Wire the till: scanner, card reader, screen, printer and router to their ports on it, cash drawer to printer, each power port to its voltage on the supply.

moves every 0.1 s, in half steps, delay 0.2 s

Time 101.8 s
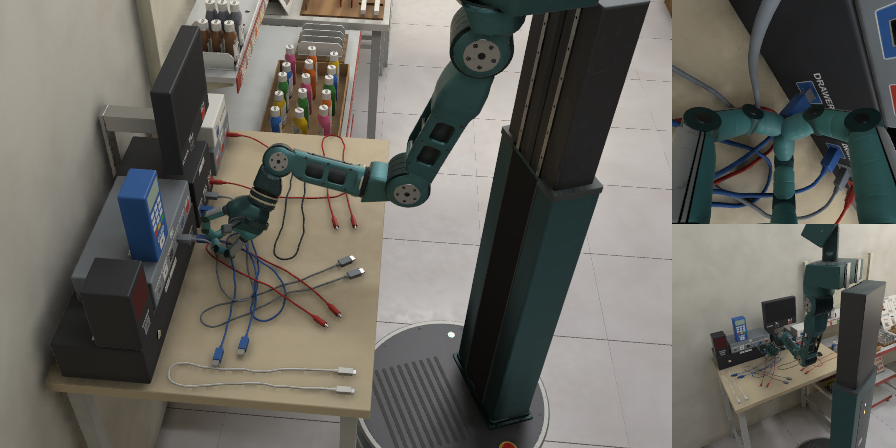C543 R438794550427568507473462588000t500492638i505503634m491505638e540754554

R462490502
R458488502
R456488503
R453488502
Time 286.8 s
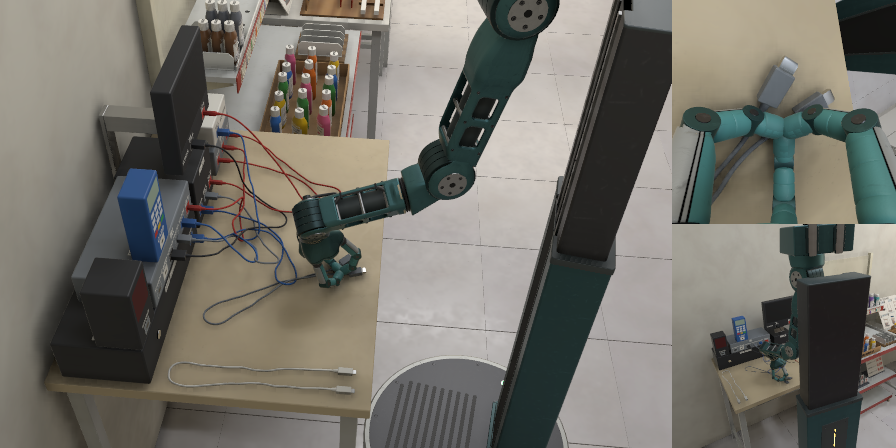C543 R509804535543590504553478418000t500493635i505503635m493504634e554725528

R510500503
R508492503
R505482502
R502470499t500516487i479488479m519489482
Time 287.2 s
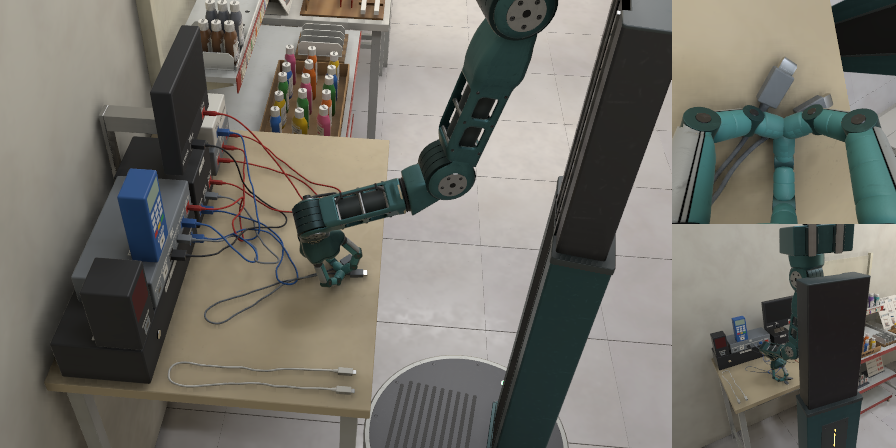C543 R510804535544589504553478418000t500493635i505503636m493504635e554725528

R499466498t500513490i483490484m515491486
R500478500t500509493i487492489m511494491
Rt500508494i488493490m510494492
hold
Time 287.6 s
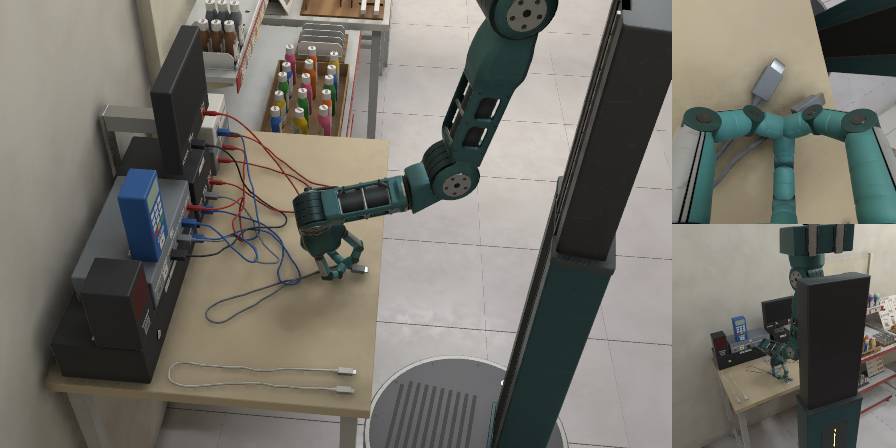C543 R510798536545589505553478418000t500493636i505503636m493504635e556725528

R498500501
hold
hold
hold
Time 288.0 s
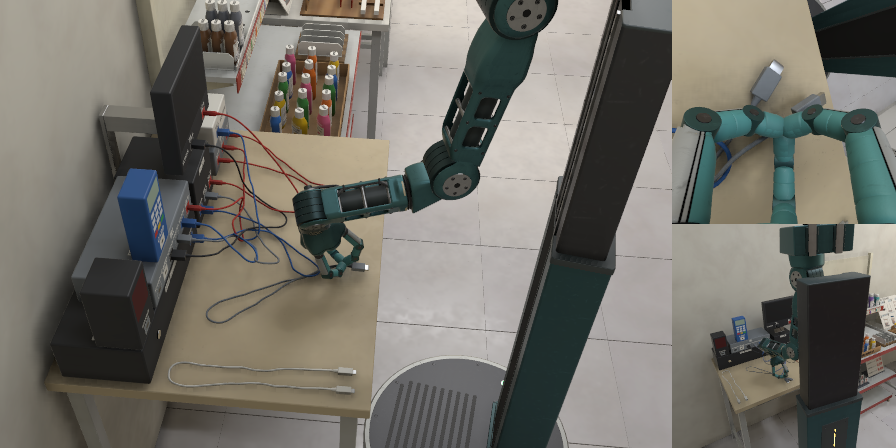C543 R510798536545589505553478418000t500493636i505503636m493504635e556725528

R491516478
R485530457
R488532464
R494524485t500510492i486492488m512493490
R499516498498500501500t500510493i487492489m511493491
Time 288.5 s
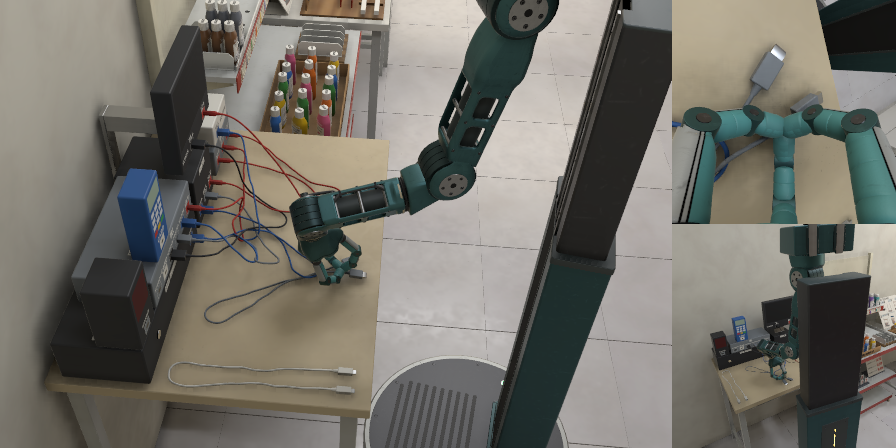C543 R509800532545589505553478418000t500493636i505503636m493504635e553725527

R500508500t500508494i489493490m510494492
R501506502t500504496i494496494m505497495
Rt500495499i504502498m497501499
R501504502t500489501i510506500m492505501
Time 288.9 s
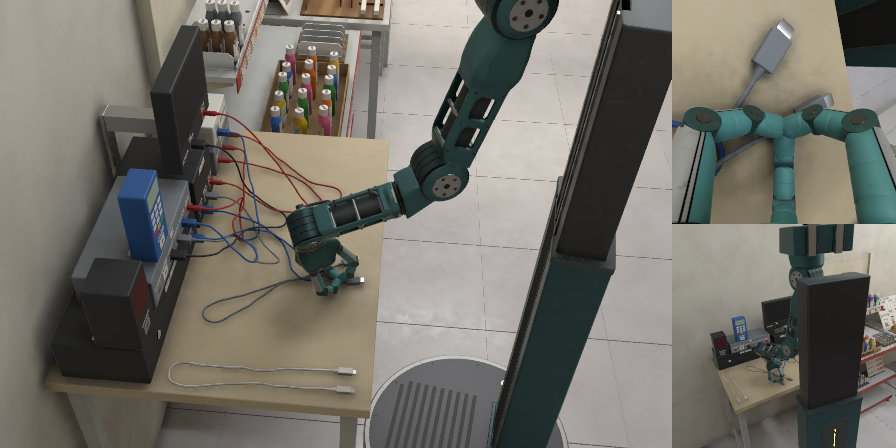C543 R508804530545589504553477418000t500493636i505503636m493504635e551724526

Rt500489501i510506501m491505502
Rt500490502m490506504
Rt500492502i504502501m491505503
Rt500493503m492505504
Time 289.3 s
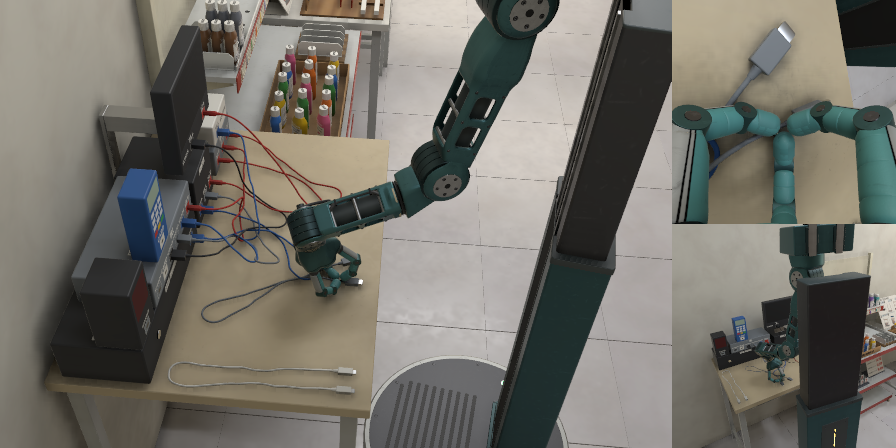C543 R507804530545589504553477418011t500486635i512507635m489506634e551724526

hold
R502502499t500495503
R502494499
R503484501t500498502i499499500m497502502
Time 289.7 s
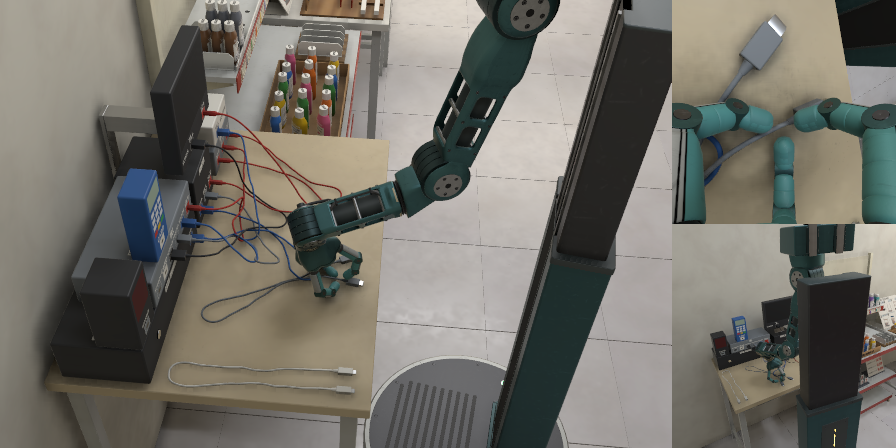C543 R507804530545589504553477418021t500481635i516509636m484509635e551724526

R501472502t500506498i494496496m506496496
R501456502t500514492i486492489m516490488
R502450499t500503500i500500501m502499500
R502466499t500500501i500500502m501500501
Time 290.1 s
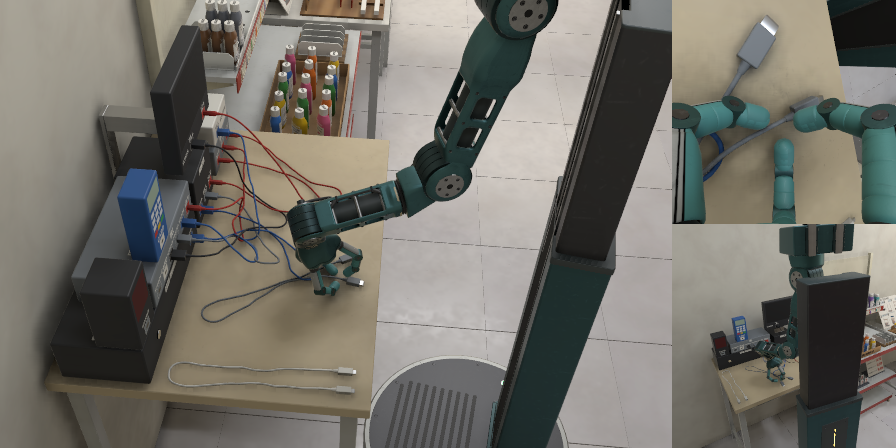C543 R507800530545589504553477418023t500479637i514508636m482511637e552725526

Rt500496504i507504506m495503506
hold
R498500501m498501502
hold
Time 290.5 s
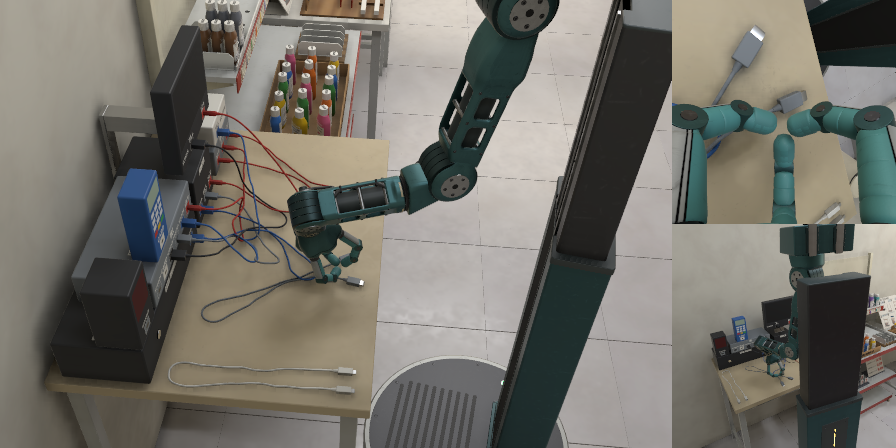C543 R508793530545589504553477418012t500484636i511506635m487507635e554725527

R495498498
R490498496
R484498493
R484498493
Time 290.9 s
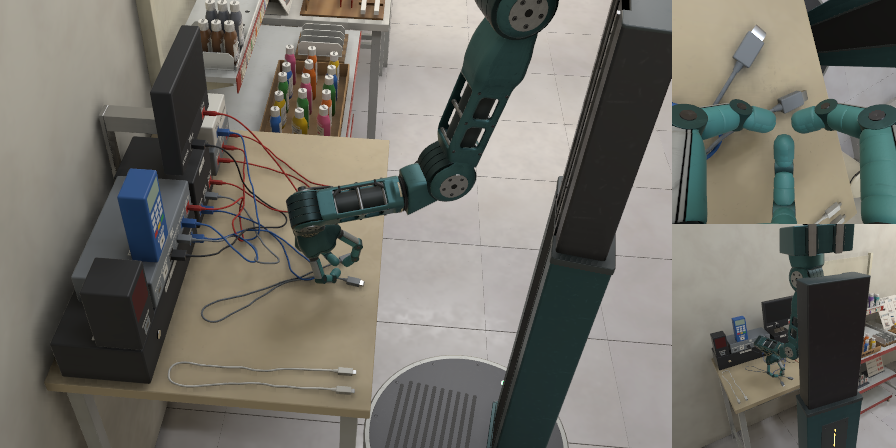C543 R507793530545589504553477418016t500483637i514508636m486508637e554725526

R485500495
R488498496
hold
R499500498
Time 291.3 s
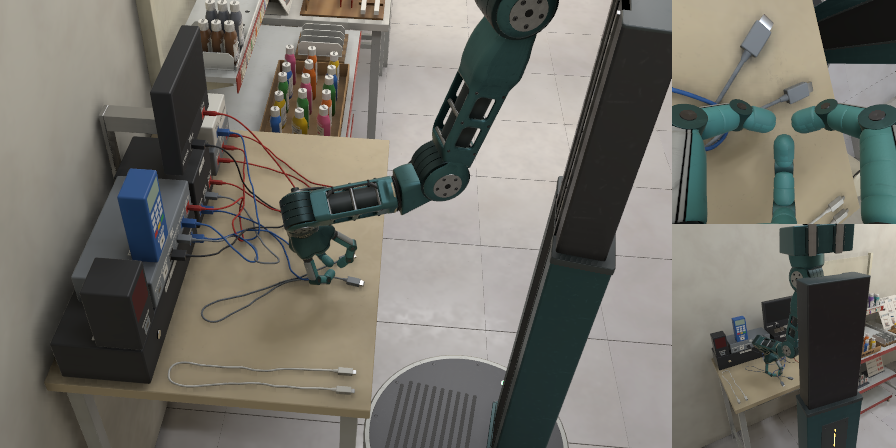C543 R504793528545589504553477418017t500483637i514508636m486508637e550724526

hold
hold
R512510504500510500500
R525520507500522500500
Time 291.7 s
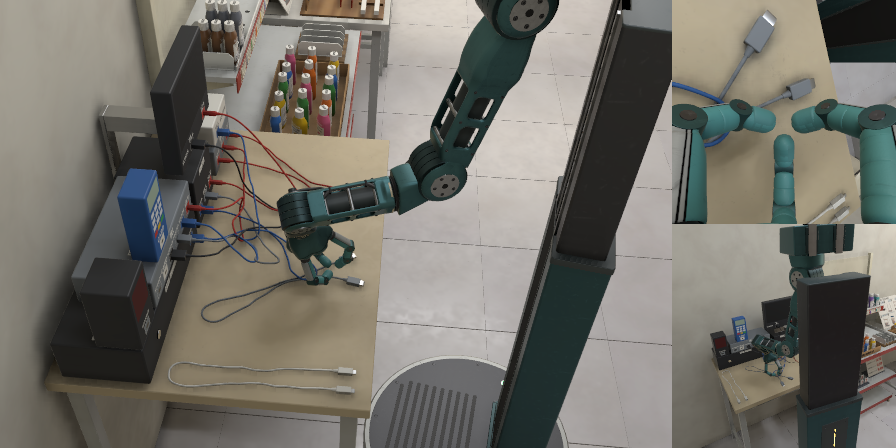C543 R504793528545589504553477418017t500483637i514508636m486508637e550724525

R530526510500526500500
R523524508500526500500
R515526505500526500500
R510528503500524500500
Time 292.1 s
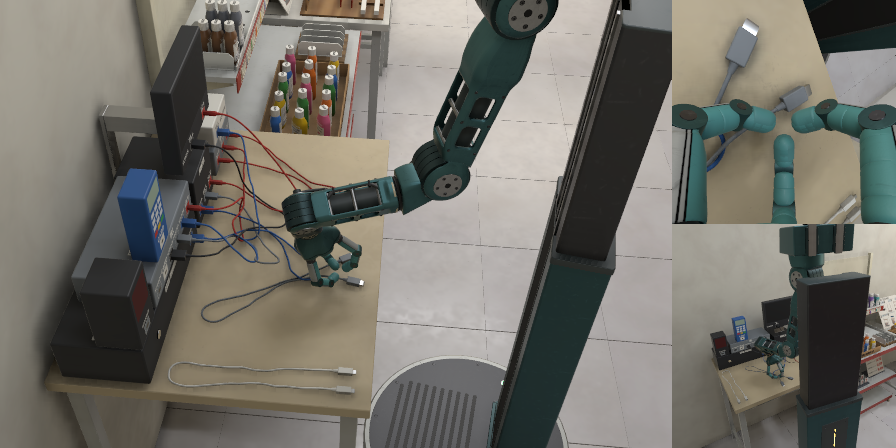C543 R508797529545589498541477412017t500483637i514508636m486508637e551724526

R504528500500514500500
R500526500
R500522500
R500516500500500500500
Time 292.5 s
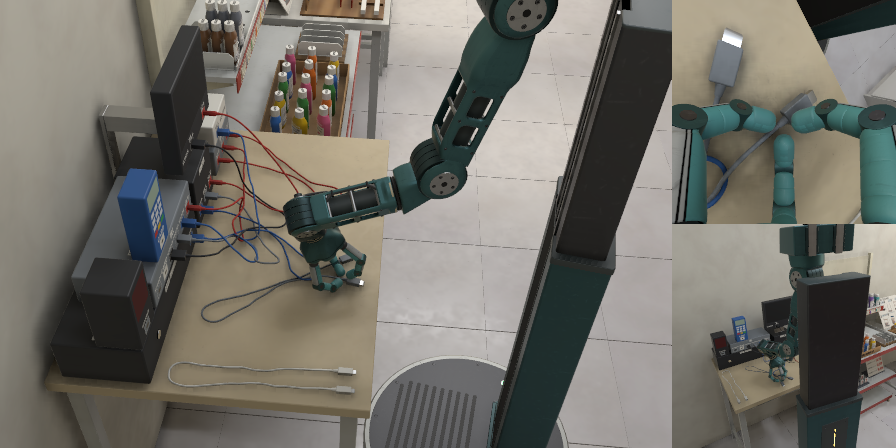C543 R510803529545589492528477407017t500483637i514508636m486508637e550724527

R502514499t500502501i498499500m501499501
Rt500504501i496498500m503498501
R503514501
Rt500504501m503498501
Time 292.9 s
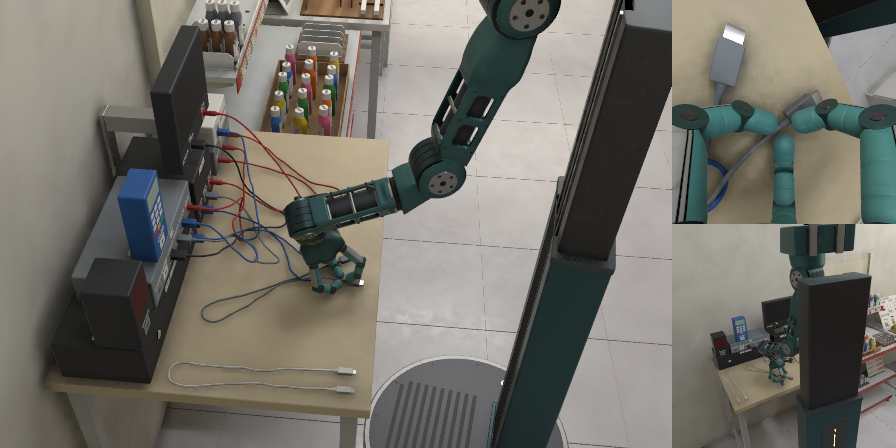C543 R509804529544590491529477407014t500486635i514508636m487507635e549724527

Rt500504501m503498501
Rm503498501
Rt500499500i501500501m504498500
Rm504498500
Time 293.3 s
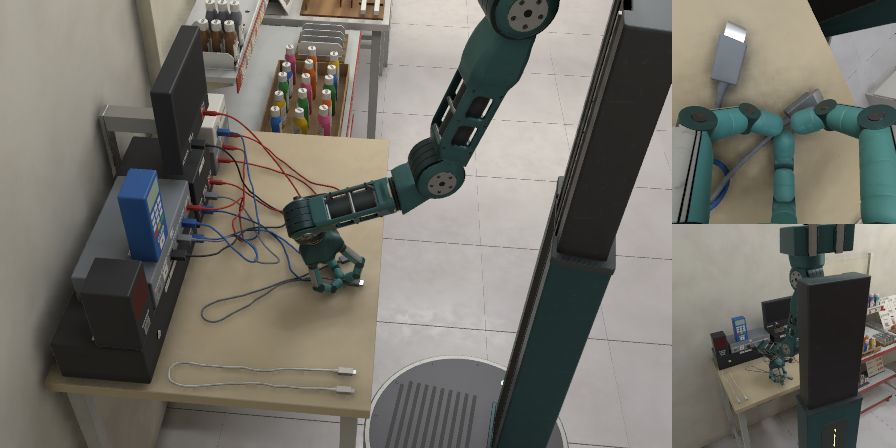C543 R509804529544590491529477407007t500490636i513508635m491505636e549724527

Rm501499501
Rt500506497i492496496m507496494
Rt500513492i484491488m515491486
Rt500518487i479488481m521488478
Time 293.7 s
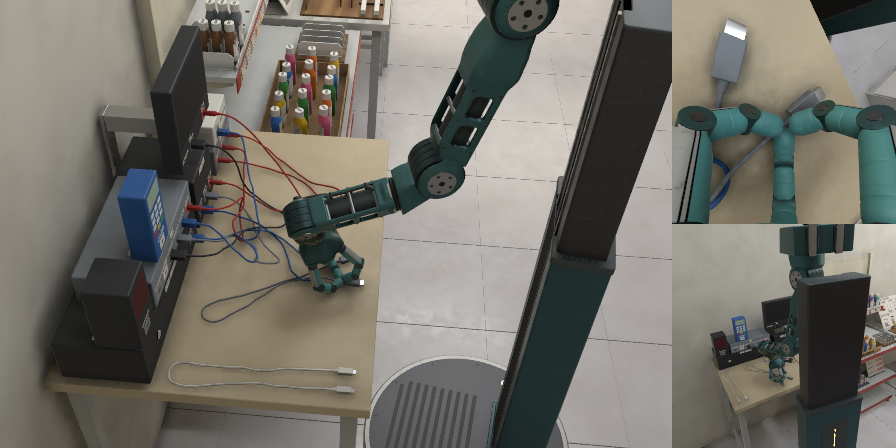C543 R509804529543590491529477407005t500490635i512507635m493504636e549724527

Rt500517487i483490484
R507510501
R507508501t500517487i483490483
R507506501
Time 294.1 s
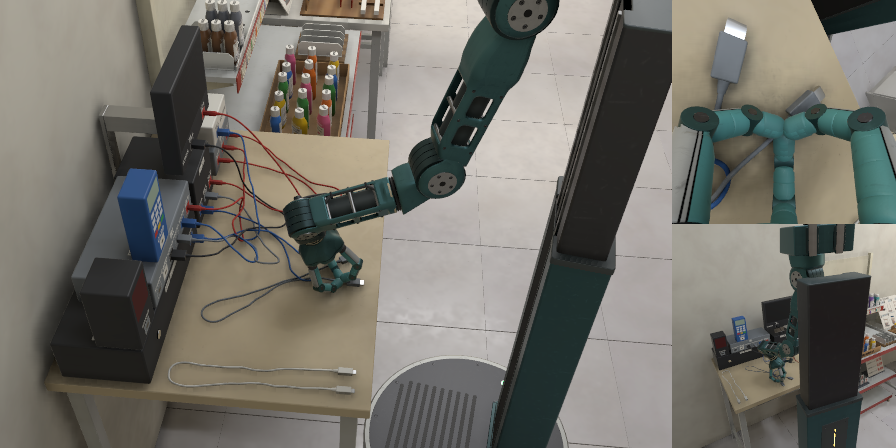C543 R509804529543590491529476407000t500492635i507504633m493504635e549724527

R507504501m522488478
R507500501
R507496501
R505488502i482490482
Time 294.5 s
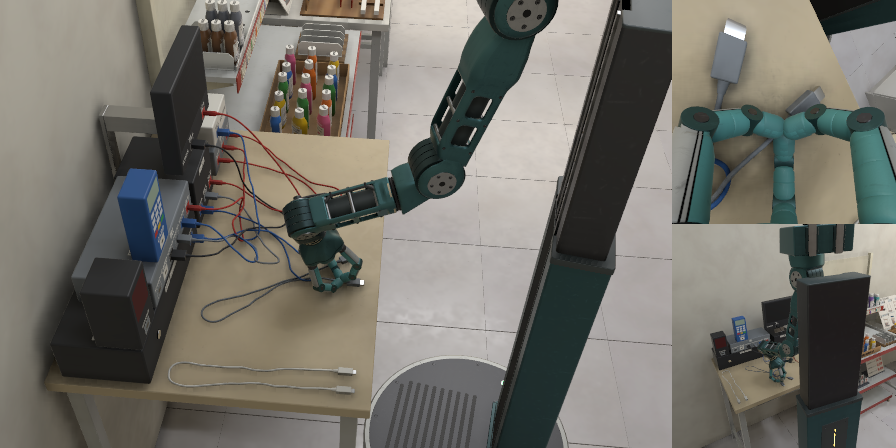C543 R509804529543590491528477407000t500492635i507504633m493504635e549724527

R501478502t500516487i484491484m521488479
R500472500t500513491i488493489m517490485
R500470500t500499502i500500503m500500501
R500480500t500499501i498499502
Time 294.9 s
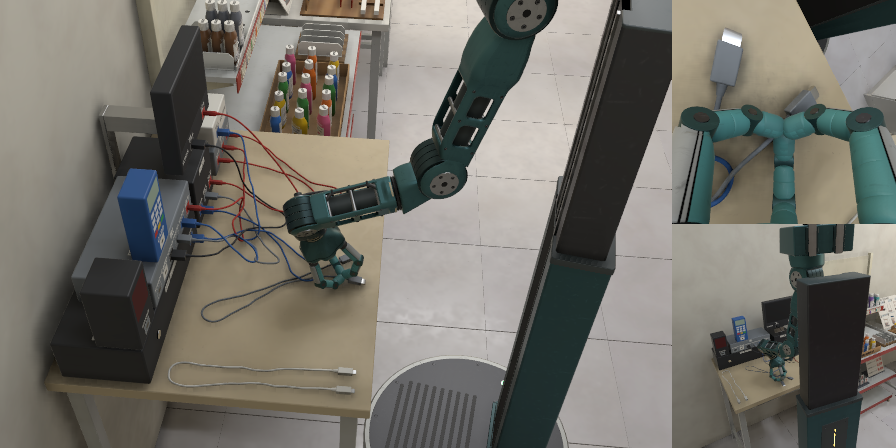C543 R509801530544589492528477407000t500492635i506504634m493504636e550724527

R500492500
Ri496498501
Ri496498500
Ri495497500
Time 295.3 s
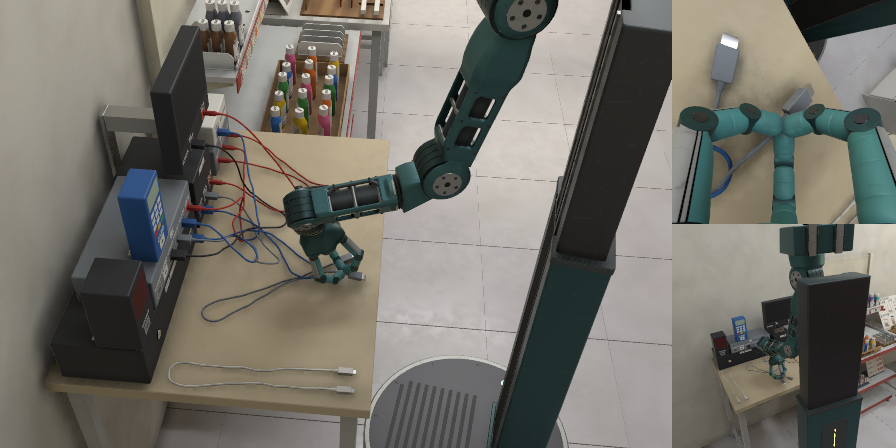C543 R510797530545589492528477407001t500490637i506503636m492505638e552724527

Rt500505497i494497495m507496495
Rt500512491i486492486m516491486
Rt500515488i482489480m520488481
Rt500509492i487492486m514492486
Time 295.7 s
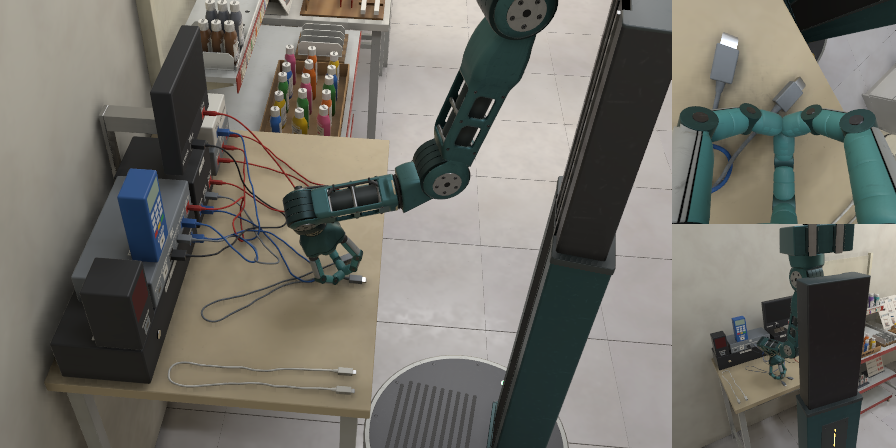C543 R510797530545589492528477407000t500491637i504503637m492505637e552724527

Rt500499498i499499495m503498495
Rt500492500i508505499m494504499
Rt500491502i510506501m492504501
hold
Rt500497501
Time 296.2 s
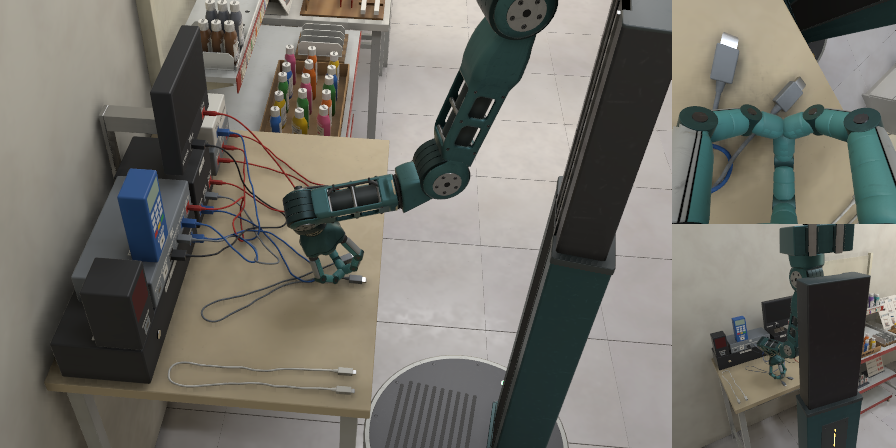C543 R510797530545589492528477407001t500490634i507504635m492505635e552724527

hold
hold
hold
R501506504500492500500
R505514507500486500500
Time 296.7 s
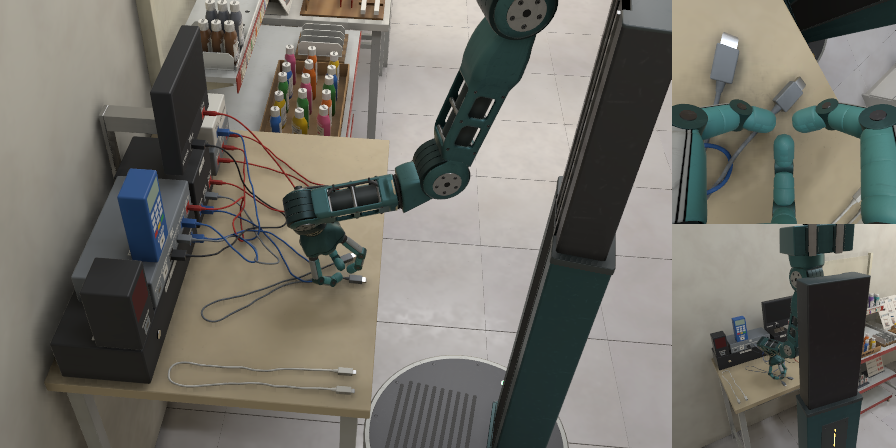C543 R510797530545589492528477407017t500483636i515509637m486508637e552724527

R507520506500482500500
R503522503500482500500
R503524501500488500500
R500526500
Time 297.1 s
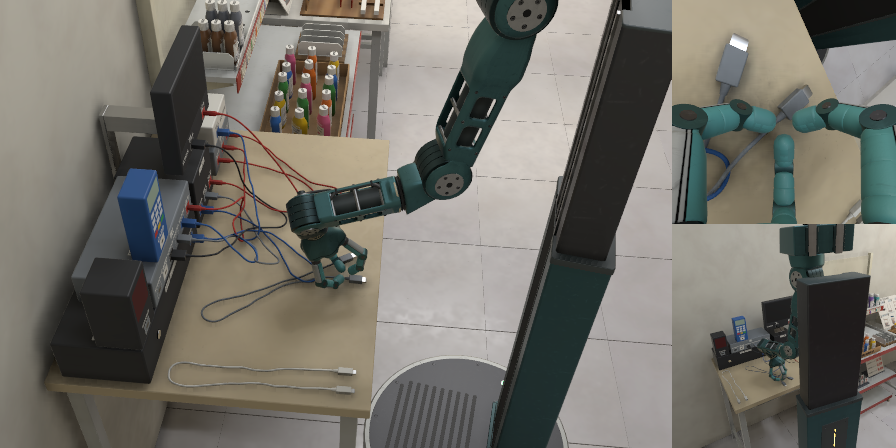C543 R510800531545589496537477410017t500483636i515509637m486508637e553725527

R500522500
R500518500
Rt500504501i496497500m503498501
hold
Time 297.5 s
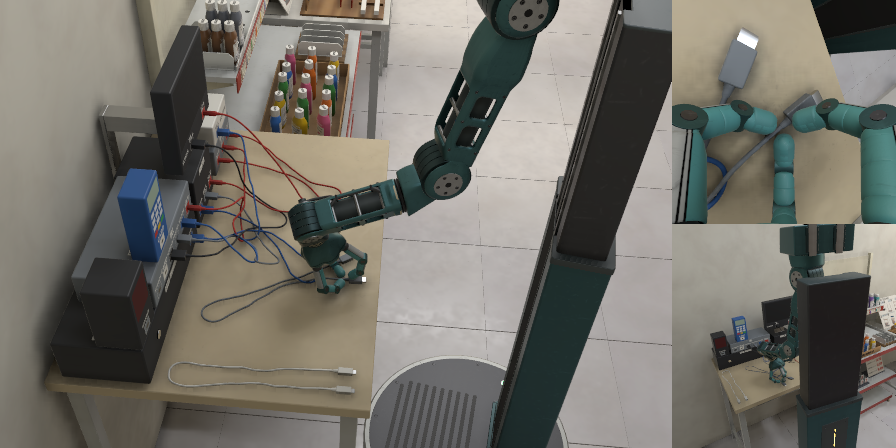C543 R510804531545589498541477412015t500484635i515509636m487507635e552724527

R501516502
Rt500503501m503498501
Rt500503501m503498501
R503516501t500504501i498499500m503498501
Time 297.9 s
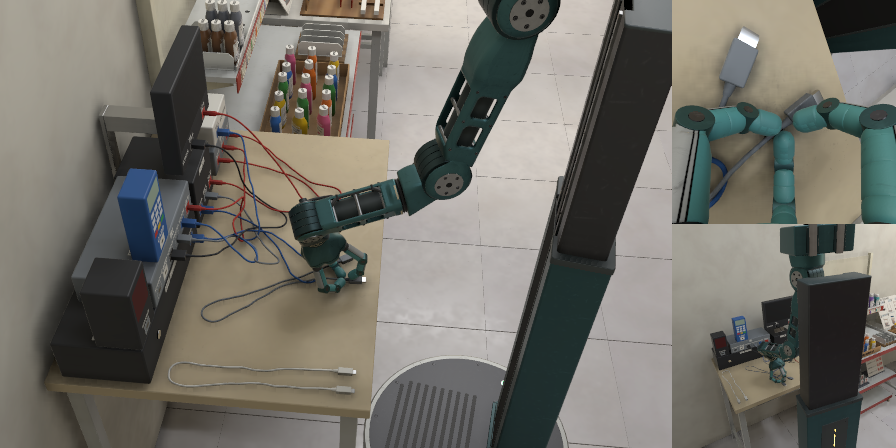C543 R510804531545589497541477412011t500489636i515509636m490506636e552724527

Rt500504501i499500500m503498501
Rt500499500m504498500
Rt500503498i494497497m505497497
Rt500510492i485491489m513492488
Rt500516487i478487482m520488480
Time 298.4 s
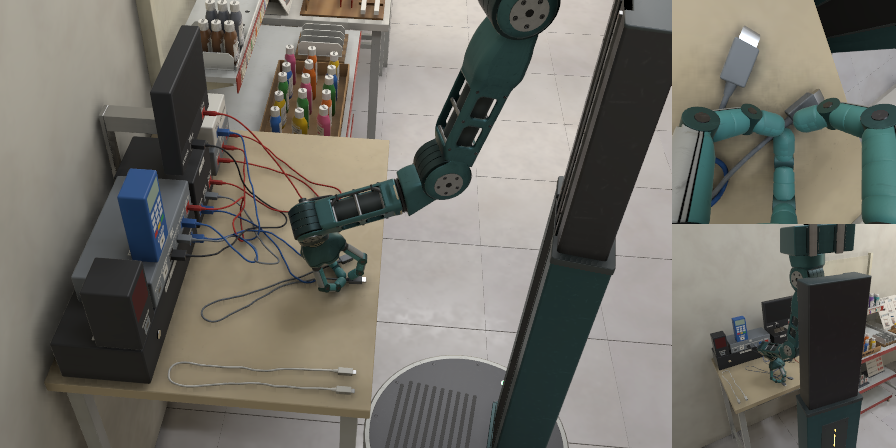C543 R510804531545589497541477412007t500491636i515509636m492505636e551724527

Rt500518485i482489483m522487477
Ri485492487
R503512503
R503510503
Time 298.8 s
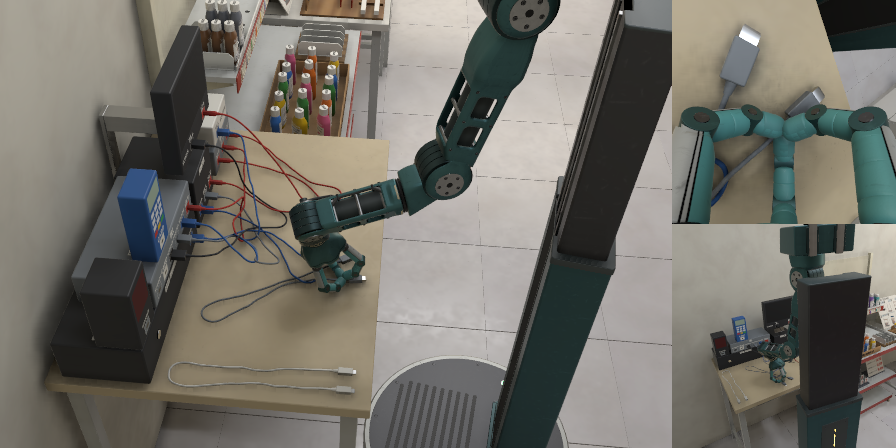C543 R510804530544590497541476412000t500492635i507504631m493504635e552724527

R503508503
R503504503t500518486
R503500503
R503494503
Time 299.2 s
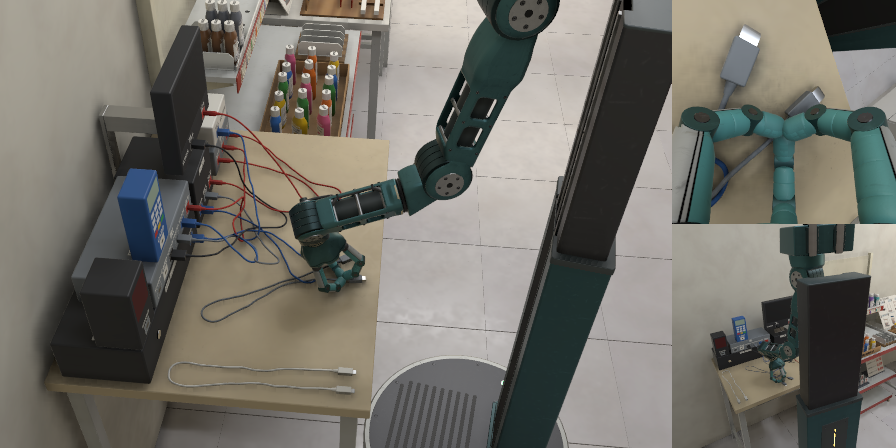C543 R510804530544590497541476412000t500492635i506504632m493504635e552725527

R503484501i485491485m523487477
R502474499t500517487i486492487m522488480
R502468499t500514490i490494491m518490484
R500472500t500499501i499500504m500500501
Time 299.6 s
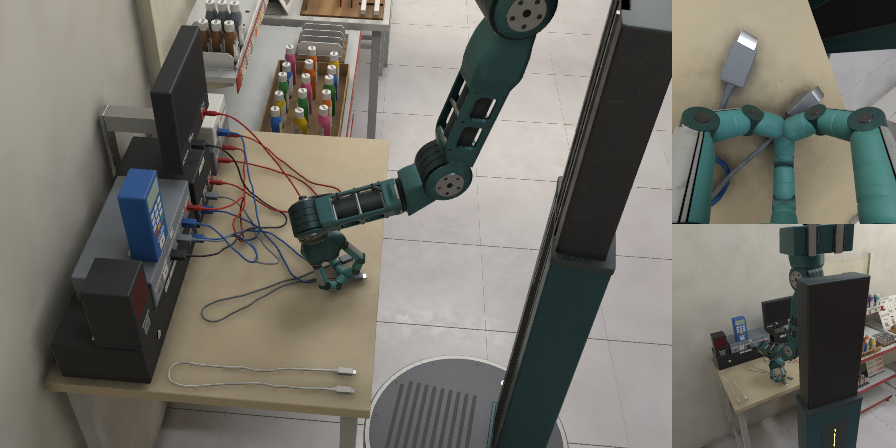C543 R510802531545589497541477412000t500492636i506504632m493504636e553725527

hold
Ri498499503
R500500500i497498501
Rt500501499i496497500
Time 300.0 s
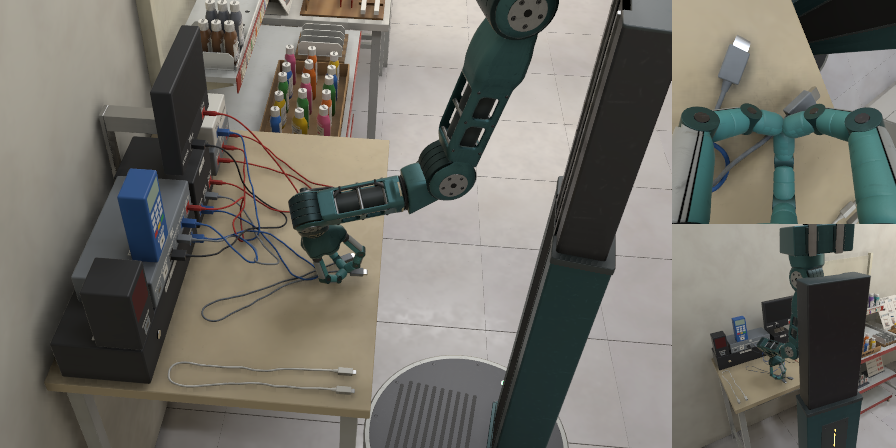C543 R510797531545589498541477412001t500490638i506504636m492505638e554725527

Ri495497500
Rt500503498i498499498m503498497
Rt500502498
Rt500499498i504502498m499500498
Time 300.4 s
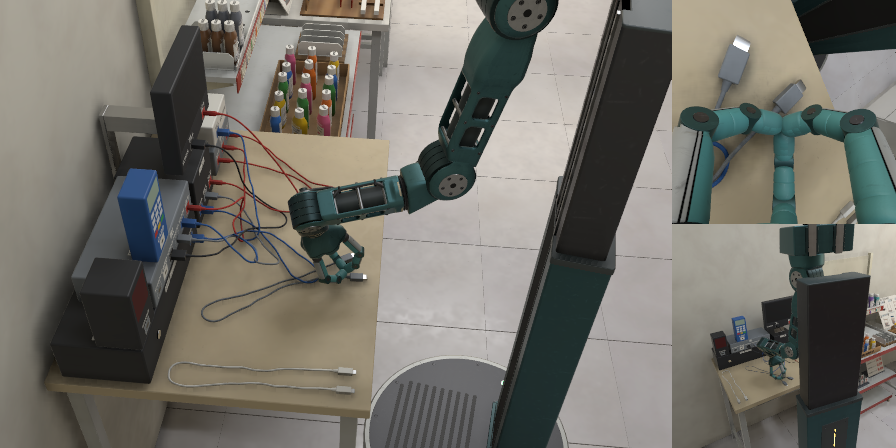C543 R510797531546589498541477412000t500490638i505503638m491505638e554725527

Rt500494499i508504499m495503499
Rt500493500i509505500m494504500
Rt500495500
hold
hold
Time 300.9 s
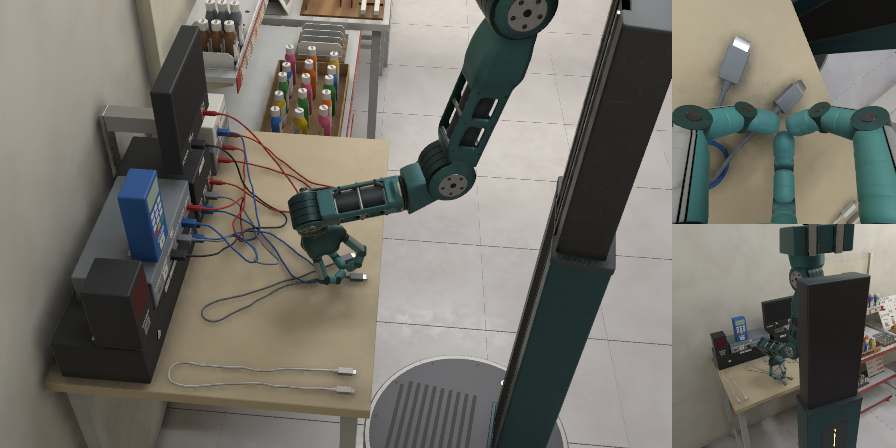C543 R510797531546589498540477412011t500485636i511506636m488507636e554725527

hold
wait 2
R501514504500492500500
R503528507500486500500
R503534507
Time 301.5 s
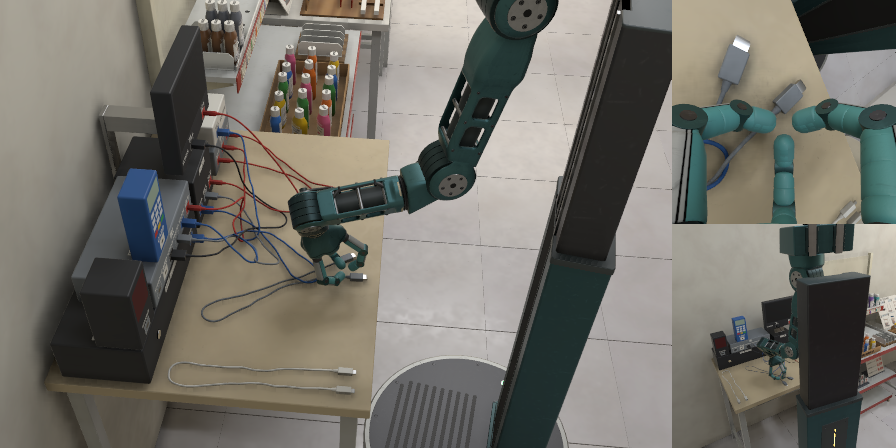C543 R510797531546589498540477412017t500483636i515508636m486508637e554725527

R501530504500496500500
R500522500
R500516500
R500514500t500499501
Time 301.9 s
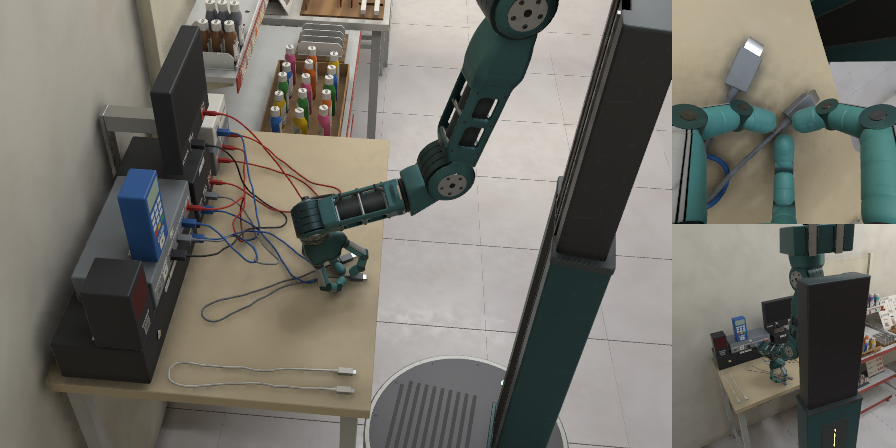C543 R511803532546589501546477414017t500483636i515508636m486508637e553725527

hold
Rt500498502m498501502
hold
R500514500502500499500t500498503m497502503
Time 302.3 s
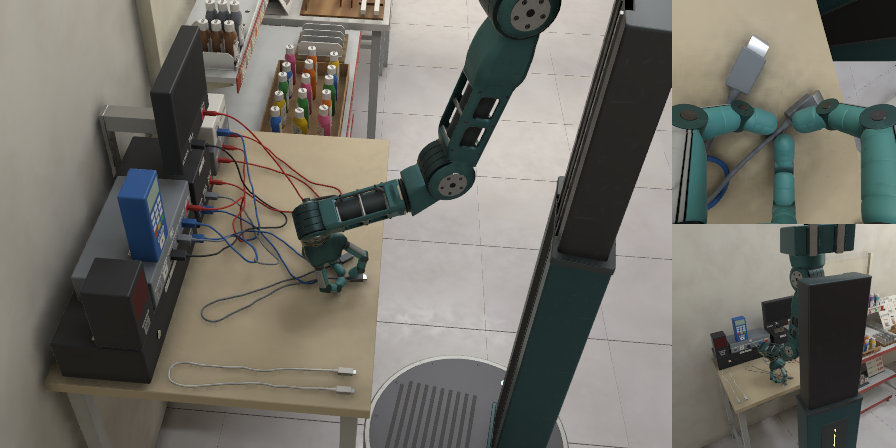C543 R511804532545589500547477415015t500484635i515509636m487507635e553725527

R503514501501500508500t500497503
R504514500500500515500t500501502i498499500m500500502
R504514500500502511500t500503502i496498501m503499502
Ri497498501m503498501
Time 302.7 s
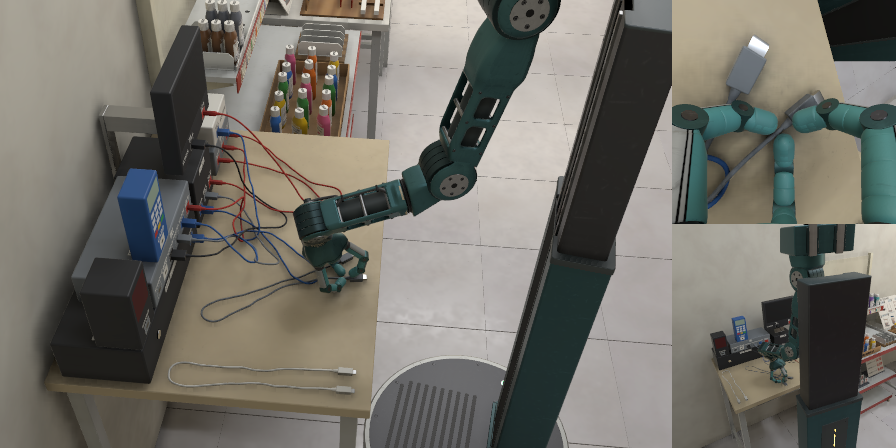C543 R511804532542591501548479415015t500485635i515509636m487507635e555725527

Rt500504501m503498501
Rt500504501m504498501
Rt500504501
Rt500504500i501501502m501499500
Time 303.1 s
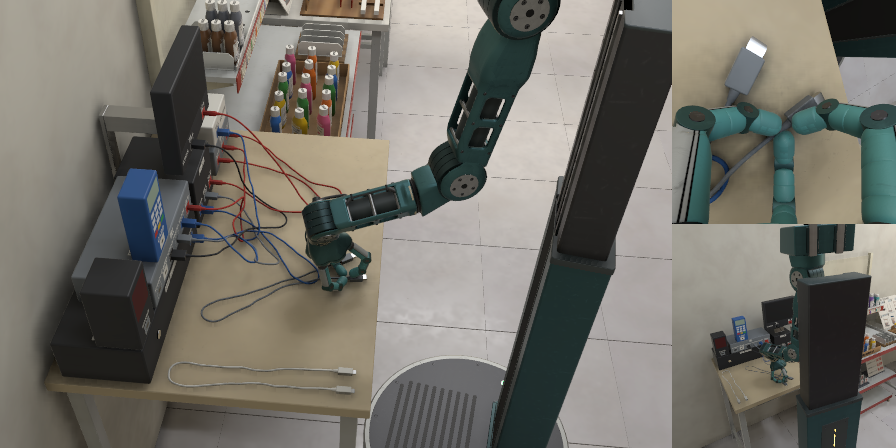C543 R511804532537593501548481414009t500489636i514508634m490506636e558726528

Rt500503498i498499500m504498497
Ri497498500m505497497
Rt500503498
hold
hold
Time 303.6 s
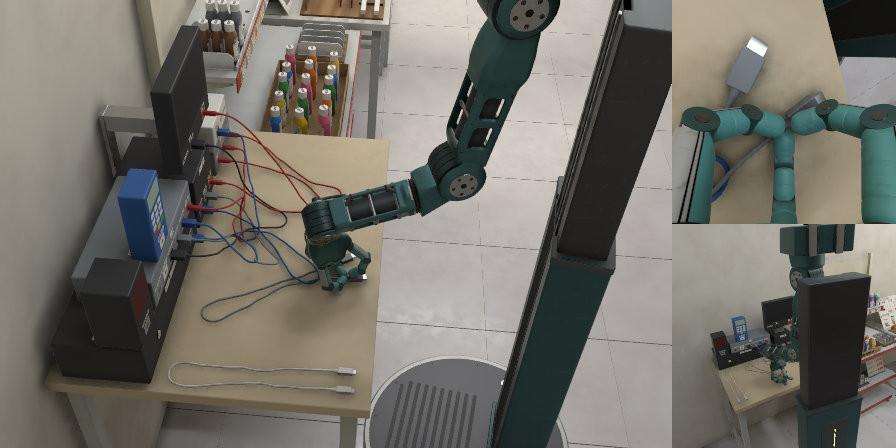C543 R511804532538593501548481414006t500491636i514508634m491505636e558726528

hold
R503510501
R503508501
R503506501
R503502501
R503500501
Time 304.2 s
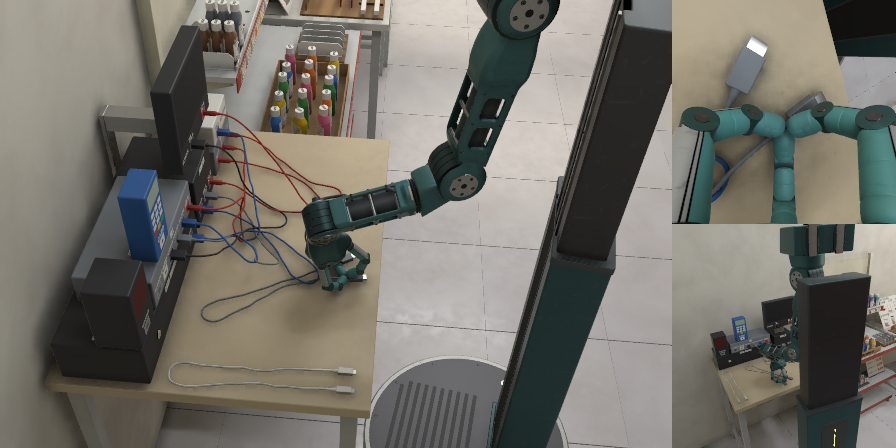C543 R511804532537593500548481414004t500491636i511506633m491505636e559726528

R503498501
R503494501
R502492499t500504497
R502492499
